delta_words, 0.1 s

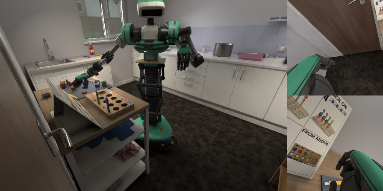R -504 396 903, -32 94 -10, -86 -34 -39, 17, tips 17 25 106, 17 69 108, 7 44 74, -10 40 66, -22 40 59. L 225 219 821, 0 100 0, 23 0 97, 96, tips 15 12 123, 21 -106 124, 4 -106 125, -13 -107 122, -28 -104 102. Base. Camera 1347, -1 46 89, 100 3 0

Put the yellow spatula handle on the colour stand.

R left 32 down 10 away 19 tipaway 11 ccw 8 open 1t501500500i501500500m500500500r500500500l501500499 L right 0 B500500500
